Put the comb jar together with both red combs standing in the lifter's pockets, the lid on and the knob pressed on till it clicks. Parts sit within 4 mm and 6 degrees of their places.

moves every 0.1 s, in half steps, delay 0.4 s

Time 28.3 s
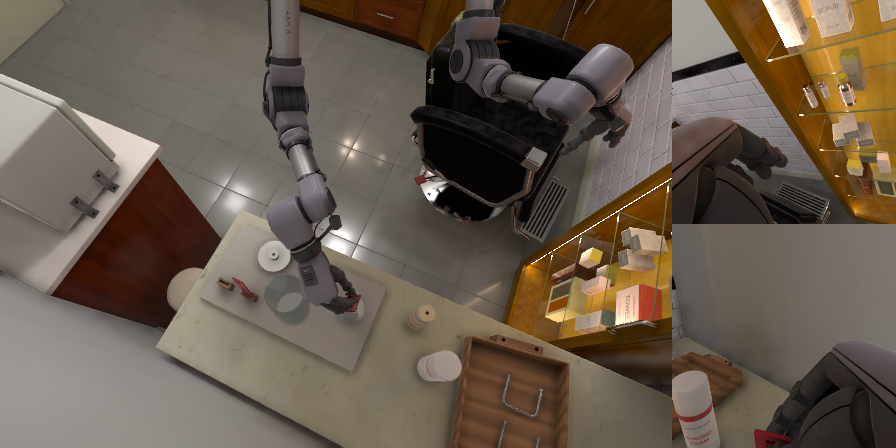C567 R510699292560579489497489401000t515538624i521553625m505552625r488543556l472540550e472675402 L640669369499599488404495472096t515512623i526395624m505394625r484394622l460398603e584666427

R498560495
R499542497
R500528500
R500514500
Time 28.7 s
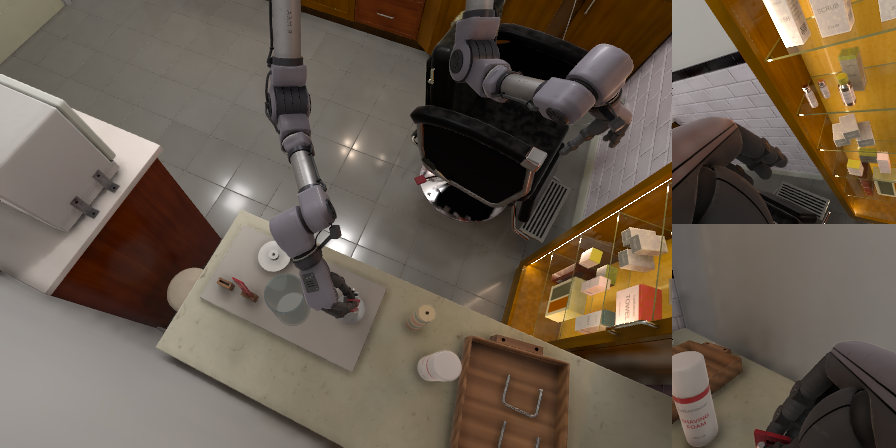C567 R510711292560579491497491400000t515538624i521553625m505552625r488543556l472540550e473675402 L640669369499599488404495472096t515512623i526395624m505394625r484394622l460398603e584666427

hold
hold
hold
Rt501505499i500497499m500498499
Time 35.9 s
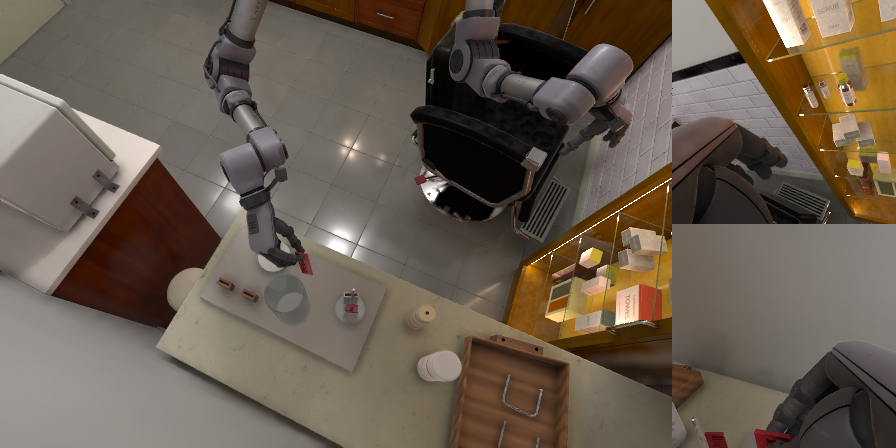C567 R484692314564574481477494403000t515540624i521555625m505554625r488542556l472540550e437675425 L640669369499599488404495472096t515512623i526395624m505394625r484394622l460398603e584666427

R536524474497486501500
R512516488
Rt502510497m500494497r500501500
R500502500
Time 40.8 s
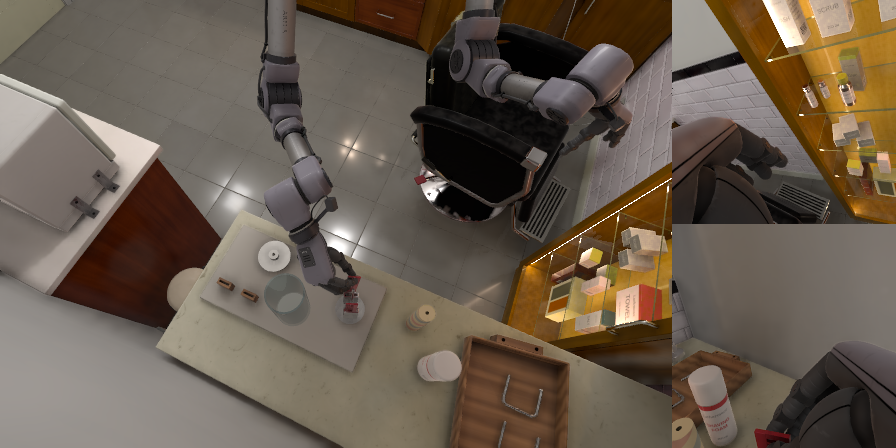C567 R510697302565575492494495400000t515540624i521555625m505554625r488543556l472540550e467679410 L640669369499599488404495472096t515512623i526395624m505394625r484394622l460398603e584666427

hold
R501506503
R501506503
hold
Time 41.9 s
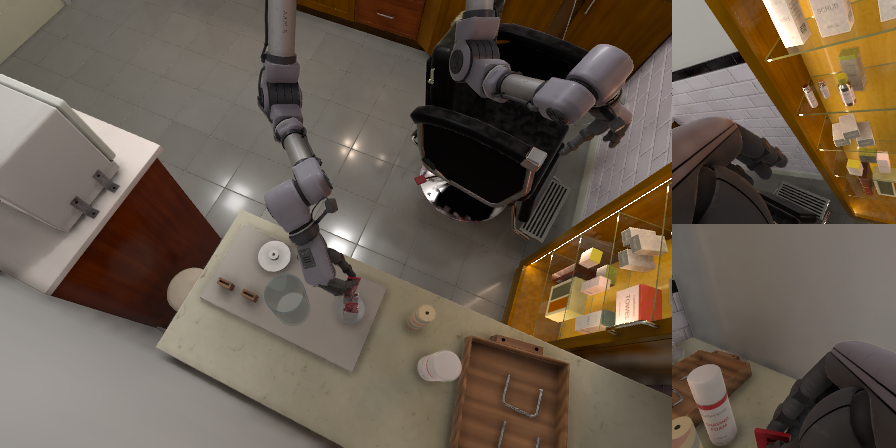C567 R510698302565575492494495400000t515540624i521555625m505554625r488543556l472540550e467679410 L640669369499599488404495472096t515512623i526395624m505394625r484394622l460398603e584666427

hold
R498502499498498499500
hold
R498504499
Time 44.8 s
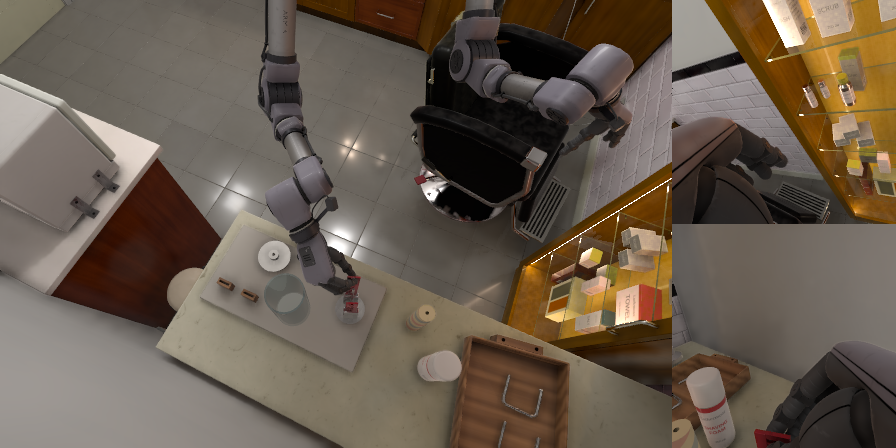C567 R510698302565575490493493401000t515539624i521554625m505554625r488543556l472540550e467679412 L640669369499599488404495472096t515512623i526395624m505394625r484394622l460398603e584666427

R500494500
R500492500503500503500
R501494498505502504500
hold
R502500501502500501500
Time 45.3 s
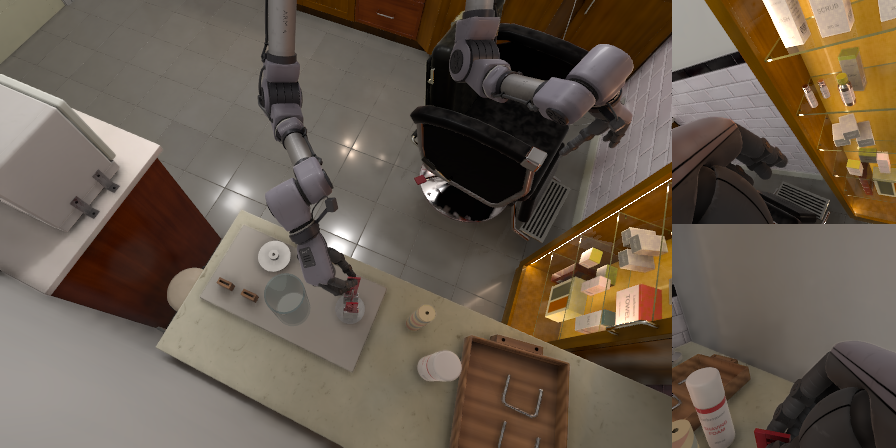C567 R510698302565575490493493401000t515539624i521554625m505554625r488543556l472540550e467679411 L640669369499599488404495472096t515512623i526395624m505394625r484394622l460398603e584666427

hold
hold
R499500502497500497500
R499500502493500495500
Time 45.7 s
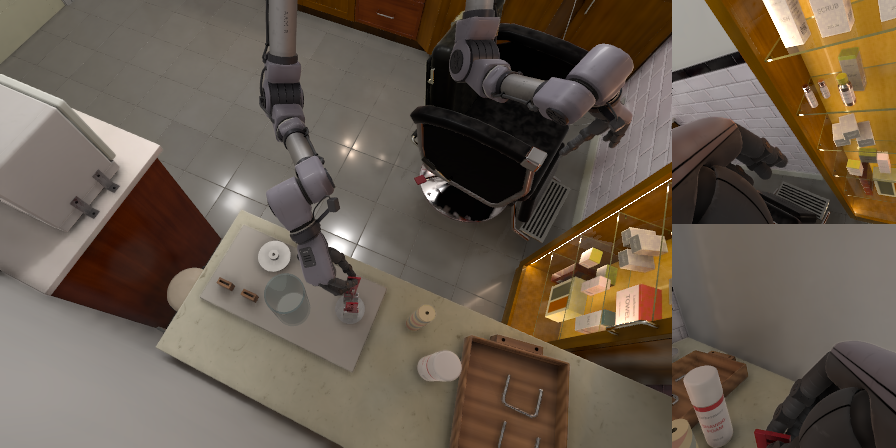C567 R510697302564576491492495400000t515539624i521554625m505554625r488543556l472540550e468679410 L640669369499599488404495472096t515512623i526395624m505394625r484394622l460398603e584666427

hold
R500502500
hold
hold
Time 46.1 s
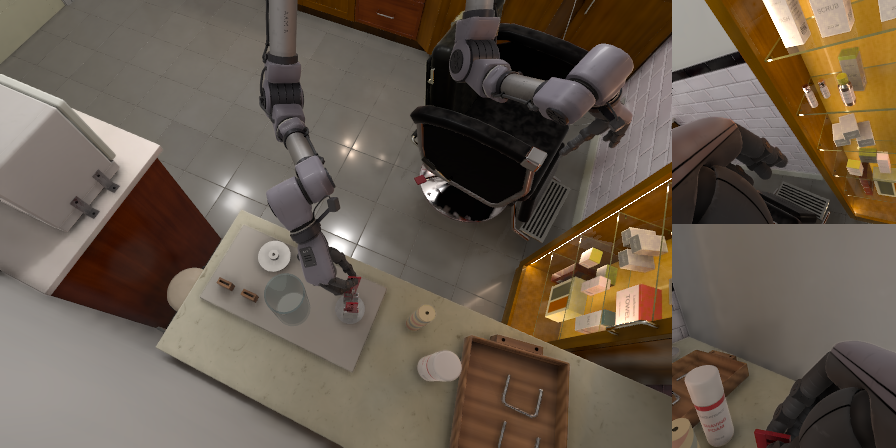C567 R510697302564576491493495400000t515539624i521554625m505554625r488543556l472540550e468679411 L640669369499599488404495472096t515512623i526395624m505394625r484394622l460398603e584666427

hold
R500502500
R500504500
R500508500
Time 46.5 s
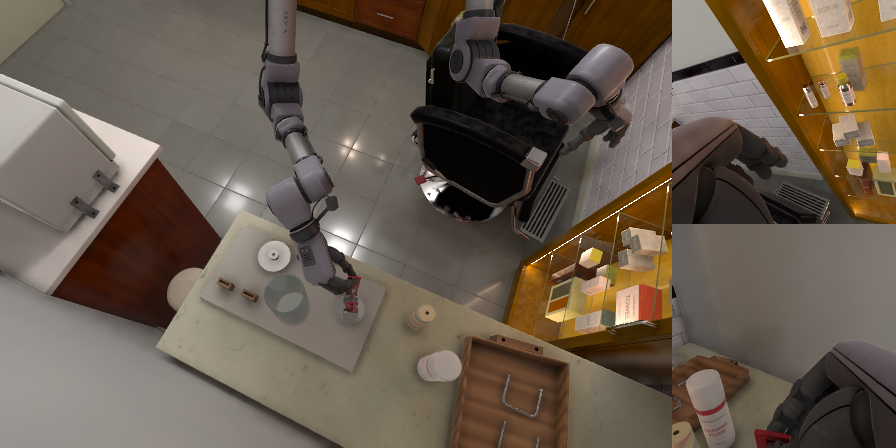C567 R510697302565575489492492401000t515539624i521554625m505554625r488543556l472540550e467679412 L640669369499599488404495472096t515512623i526395624m505394625r484394622l460398603e584666427

R500508500
R500506500
hold
hold
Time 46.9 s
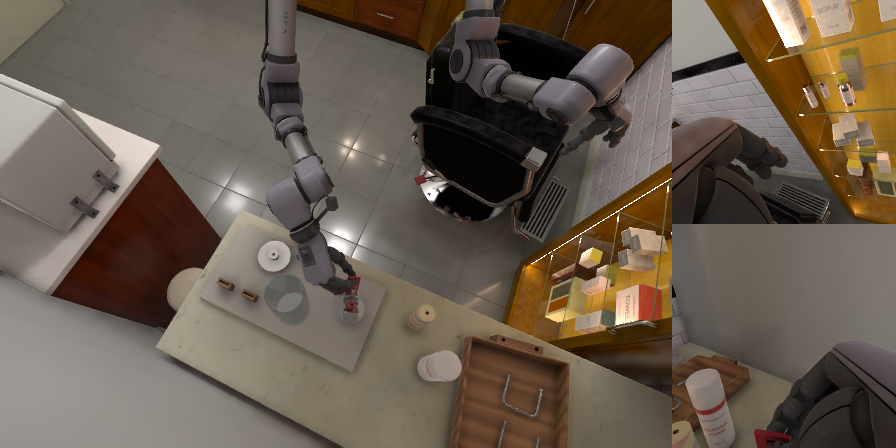C567 R510698302565575489492492401000t515539624i521554625m505554625r488543556l472540550e467679412 L640669369499599488404495472096t515512623i526395624m505394625r484394622l460398603e584666427

hold
R502516501498500499500
R501536503
R500556504498500499500
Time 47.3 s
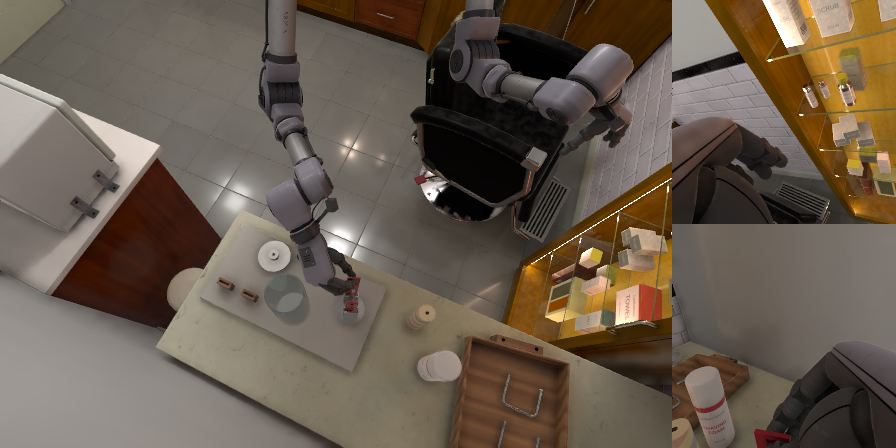C567 R510699302565575489492492401000t515539624i521554625m505554625r488543556l472540550e468680412 L640669369499599488404495472096t515512623i526395624m505394625r484394622l460398603e584666427

R500566504497500501500
R502568505497500501500
R502560505497500501500
R499546502497500501500
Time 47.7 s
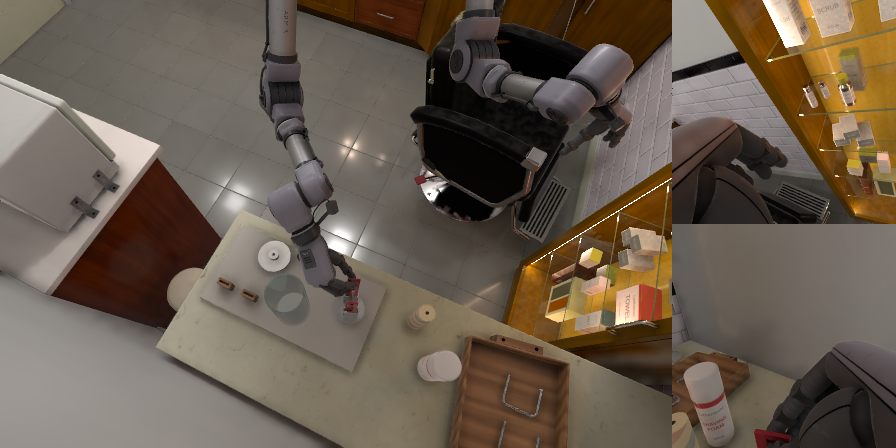C567 R510704303566575489493492401000t515539624i521554625m505554625r488543556l472540550e468680413 L640669369499599488404495472096t515512623i526395624m505394625r484394622l460398603e584666427

R500530500
R500514500
hold
hold
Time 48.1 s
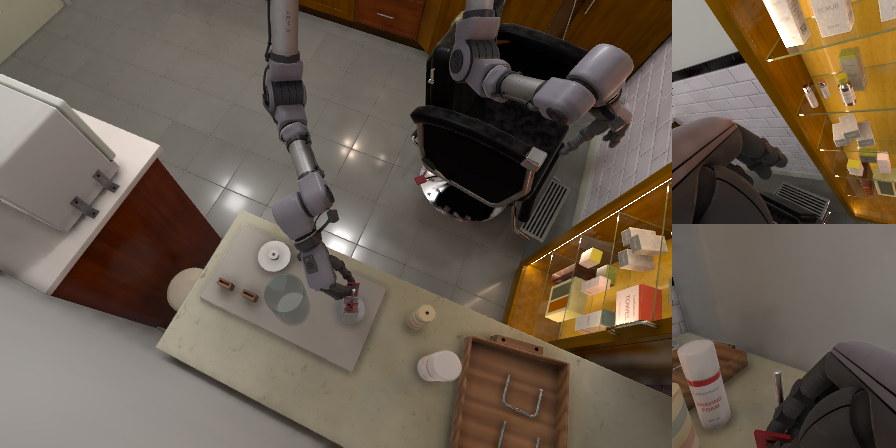C567 R510717303565575487493490401000t515539624i521554625m505554625r488543556l472540550e470681415 L640669369499599488404495472096t515512623i526395624m505394625r484394622l460398603e584666427

hold
Rt501507498i500495498m500496498
Rt500502499i500498499m500499499
R501500503t500499500i500501500m500501500
hold
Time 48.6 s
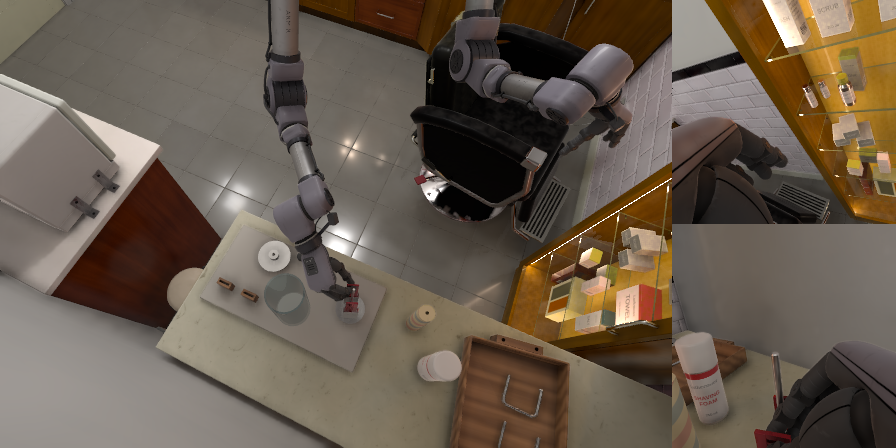C567 R510719303565575487493489401000t515539624i521554625m505554625r488543556l472540550e470681415 L640669369499599488404495472096t515512623i526395624m505394625r484394622l460398603e584666427

R499500502t500499500i500501500m500501500
R497498503t500499500i500501500m500501500
R489492504t500497500i500503500m500503500
R482484505t500493500i501508500m500507500r500499503l500499503
R479474502t500491500i501509500m500509500r500499505l500499504
R481468498503498497500m500508500r500499505l500499504
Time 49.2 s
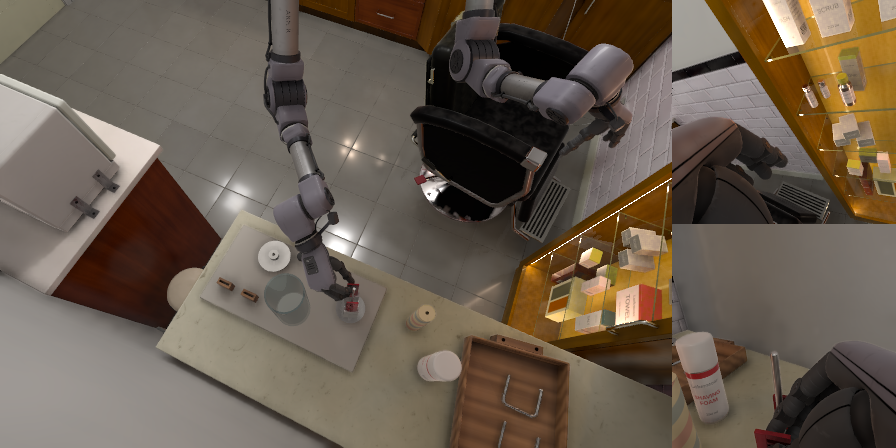C567 R510719304565575487493489401003t515538624i521556625m505556625r488543556l472540550e470681415 L640669369499599488404495472096t515512623i526395624m505394625r484394622l460398603e584666427

R481454489505496493500r500499505l500499505
R478444480509494491500r500499505l500499504
R487452466509494489500i500501500r500498504l500499504
R497466457510494487500
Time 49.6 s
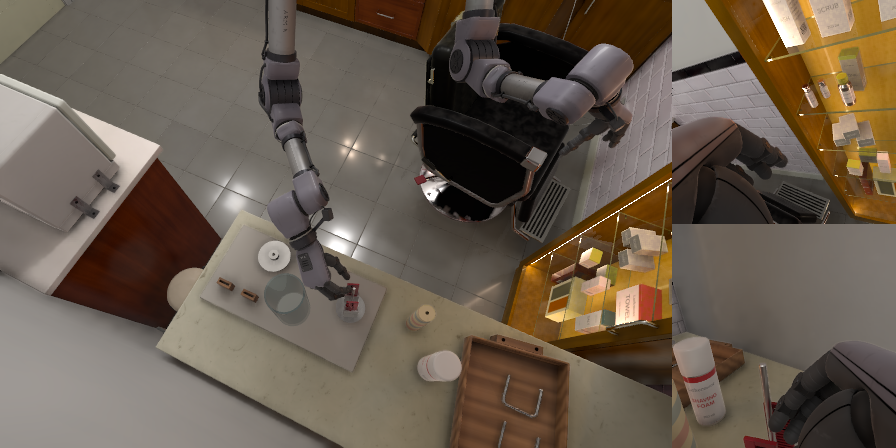C567 R507716305565575487493489401018t515530624i522564625m505563625r488542559l473539554e467682416 L640669369499599488404495472096t515512623i526395624m505394625r484394622l460398603e584666427

R509486469509494489500r500499501
R515498487508496492500
R511506500
hold
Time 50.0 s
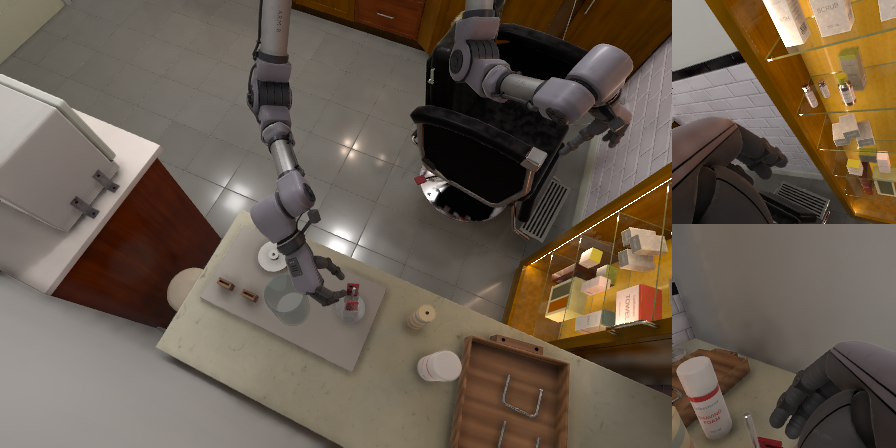C567 R504706300571570494496496400023t515528624i522566625m505566625r489540565l473538558e461678410 L640669369499599488404495472096t515512623i526395624m505394625r484394622l460398603e584666427

R500500500
hold
Rt500499500i500501500
R506502501t500503500i500497500m500497500
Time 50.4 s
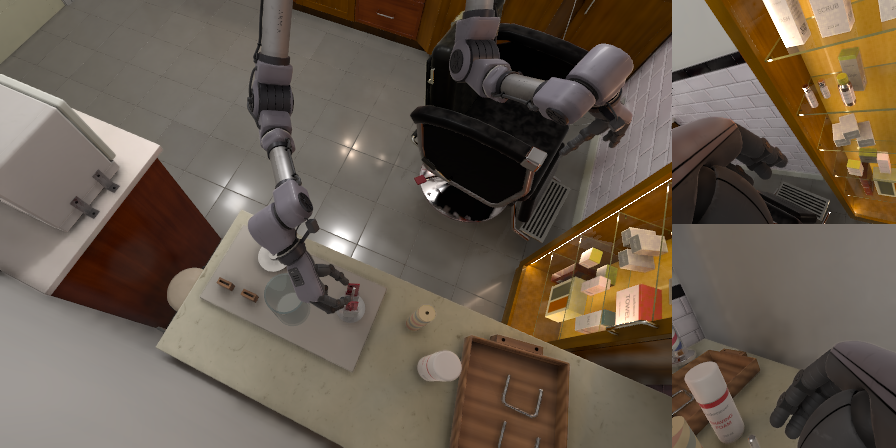C567 R506705297574567499498500400024t515528624i522566625m505567625r489540566l473538559e463674404 L640669369499599488404495472096t515512623i526395624m505394625r484394622l460398603e584666427

R516504503t500504500i500496500m500496500
R523506503m500496500
R523506502t500503500i500496500m500496500
R515504500t500503500i500496500m500496500
Rt500503500i500496500m500496500
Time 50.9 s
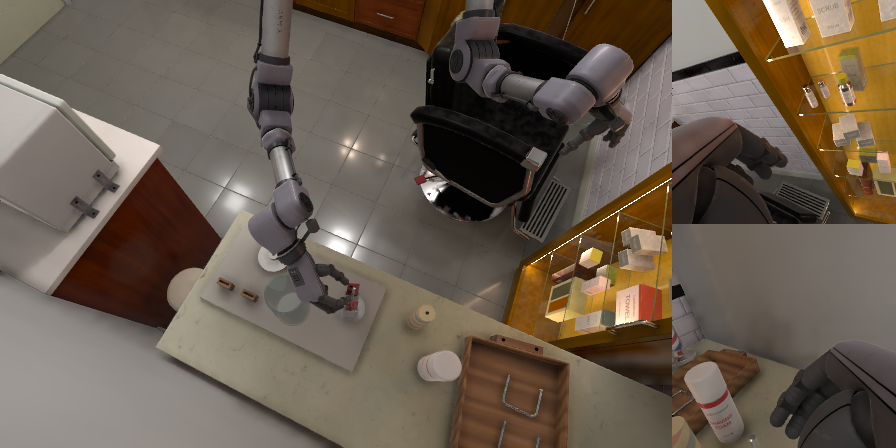C567 R506705297574567499498500400024t515528624i522567625m505566625r489540566l473538559e463675404 L640669369499599488404495472096t515512623i526395624m505394625r484394622l460398603e584666427

Rt500503500i500496500m500495500
R500500500t500503500i500496500m500495500
Rt500503500i500496500m500495500
Rt500503500i500495500m500495500
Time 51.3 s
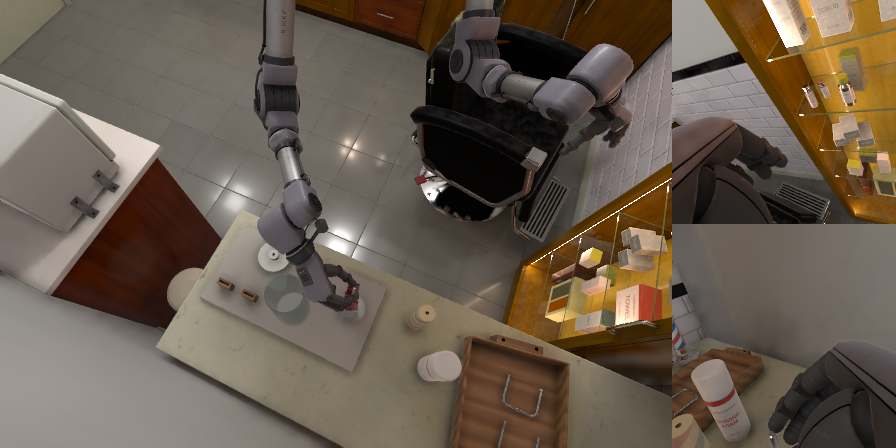C567 R511706298574567499498500400013t515532624i522561625m505561625r489540566l473538559e467675404 L640669369499599488404495472096t515512623i526395624m505394625r484394622l460398603e584666427

Rt500504500i500495500m500496500
Rt501500500i500498500m500499500
Rt501505498i500499499m500498498
R497500501t501510496i500498498m500497497r500500497l500500498
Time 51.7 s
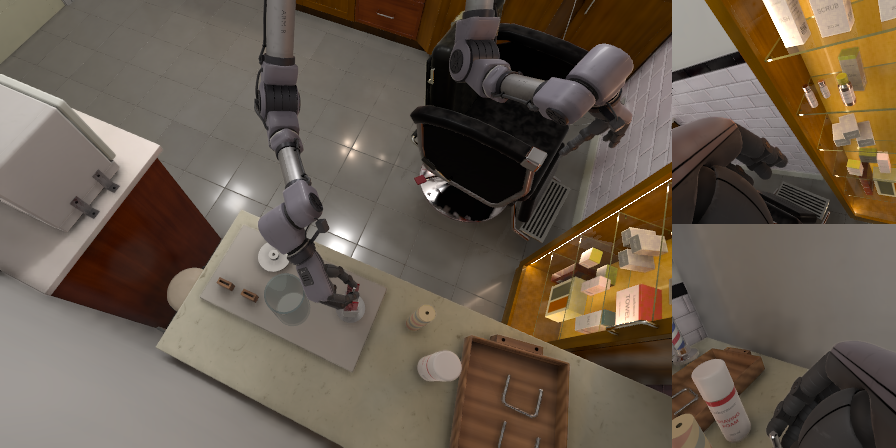C567 R511706298574567499498500400005t515536624i521556625m505555625r489540566l473538559e467675404 L640669369499599488404495472096t515512623i526395624m505394625r484394622l460398603e584666427

R494498499t501512496i500496498m500496497
R490496498t501510497r500500497l500500497
R489492495m500495498r500500497
R489484495l500500498
